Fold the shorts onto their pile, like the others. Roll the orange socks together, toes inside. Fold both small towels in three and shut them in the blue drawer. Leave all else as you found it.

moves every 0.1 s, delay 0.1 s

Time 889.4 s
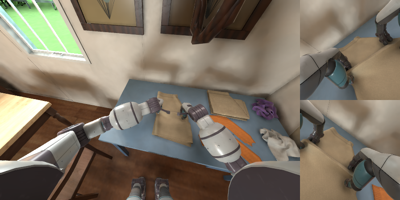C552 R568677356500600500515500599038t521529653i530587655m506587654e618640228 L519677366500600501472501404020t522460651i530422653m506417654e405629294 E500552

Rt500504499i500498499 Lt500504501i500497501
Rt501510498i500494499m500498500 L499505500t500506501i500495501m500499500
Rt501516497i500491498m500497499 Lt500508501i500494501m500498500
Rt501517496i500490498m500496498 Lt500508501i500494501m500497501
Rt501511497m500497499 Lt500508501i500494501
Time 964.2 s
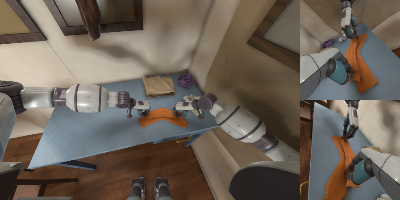C552 R556668349501600499413501549000t522553651i529573654m505567652e648609250 L490668350500600500410500456000t520448651i528430655m506434653e365569309 E500552

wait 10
Re498504497
Re491514492
Re483524488
Re478530486
Re476530487
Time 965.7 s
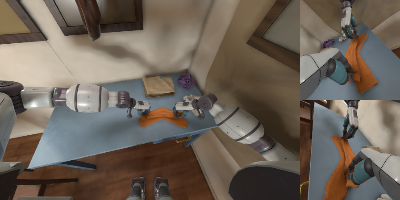C552 R556668349500600499413501549000t522553651i529573654m505567652e645614247 L490668350500600500410500456000t520448651i528430655m506434653e365569309 E500552

Re474530488
Re472529488
R499500500e469530489
Re467529490
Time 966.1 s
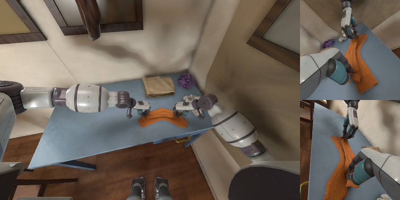C552 R556668349500600499413500549000t522553651i529573654m505567652e635626242 L490668350500600500410500456000t520448651i528430655m506434653e365569309 E500552

Re466528491
Re464527492
Re464525494
Re475517496
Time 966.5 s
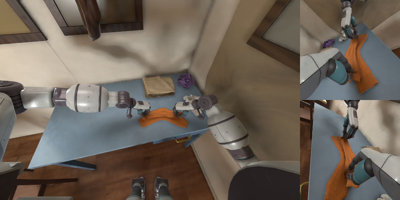C552 R556668349500600500413500549000t522553651i529573654m505567652e621638238 L490668350500600500410500456000t520448651i528430655m506434653e365569309 E500552

R500500500
hold
hold
hold
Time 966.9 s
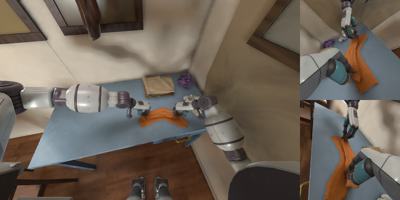C552 R556668349500600499413501549000t522553651i529573654m505567652e615642237 L490668350500600500410500456000t520448651i528430655m506434653e366569309 E500552

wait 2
R500501498 L500502498
R501503496 L500503496
R502505494 L500506493
R502506493 L501507491
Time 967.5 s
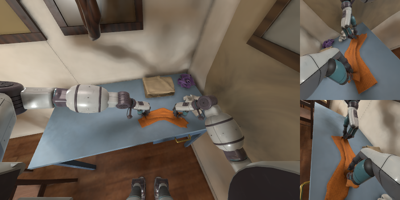C552 R556669348501600499413501549000t522553651i529573654m505567652e615642236 L490669349500600500410500456000t520448651i528430655m506434653e365570308 E500552

R502508491 L501509490
R503509491 L501508491
R503509491 L500509491499499500500
R503509492501500501500 L501508492
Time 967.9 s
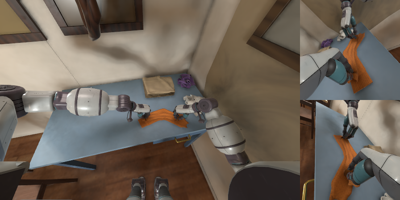C552 R557671345501600499413501549000t522553651i529573654m505567652e616641232 L490671346500600500410500456000t520448651i528430655m506434653e365573307 E500552

R502508493 L501507494500499500500
R502506495 L501505495500499500500
hold
L500501499
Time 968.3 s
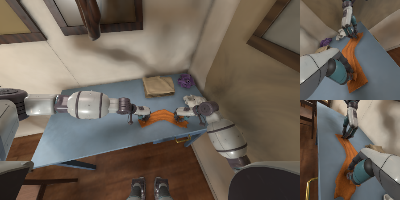C552 R558674342500600500413500549000t522553651i529573654m505567652e616641228 L491675343500600500411500455000t520448651i528430655m506434653e365576306 E500552

hold
L500501500
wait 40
R499500498 L500500498
R498501496 L500499496
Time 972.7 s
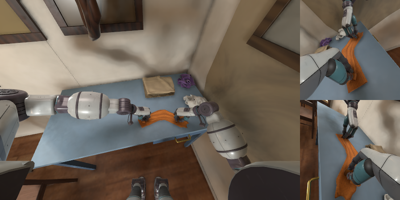C552 R558675342500600500413500549000t522553651i529573654m505567652e616641228 L491675343500600500411500455000t520448651i528430655m506434653e365576305 E500552

R498501494 L501499495
R498501494 L501499495
R498501495 L500501496
R498502497 L499503499
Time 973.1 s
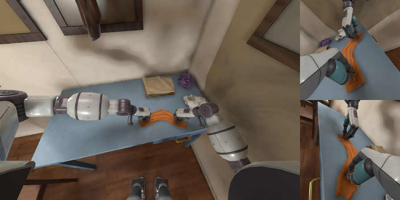C552 R557675340500600500413500549000t522553651i529573654m505567652e616641226 L491675341500600500411500455000t520448651i528430655m506434653e365576305 E500552

R499503499 L500504501
R499503500 L500504502
Re496502500
R500501500
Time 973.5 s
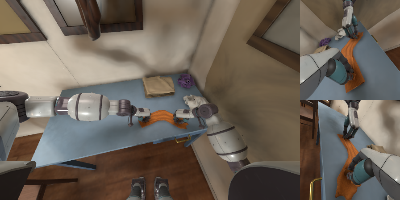C552 R557676339500600500413500549000t522553651i529573654m505567652e616641225 L491676341500600500411500455000t520448651i528430655m506434653e365577305 E500552

hold
hold
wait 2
R501500499t502517493i500484494m501497499 L499500500t504480492i501517493m500505498
Rt501506498i500491497m501501501 L498500499t502491497i501509496m500501499
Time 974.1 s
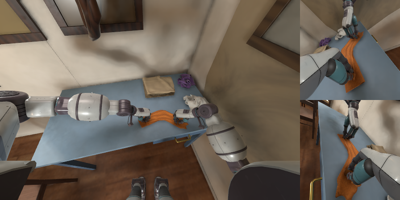C552 R557676339500600500413500549000t522553651i529573654m505567652e615642225 L491676341500600500411500455000t520448651i528430655m506434653e365577305 E500552

R502500499t500493501i501498499m500505502 L497500498t501506501i501499499m500494501
R503500499t499490502i501500500m500505502 L497501498t500507502i500499500m500496502
R503500498t499486502i500503500m500508502 Lt500512502i500496500m500492502
R503500498t500491502i500503501 L498500499t500507502i500497501m500497501
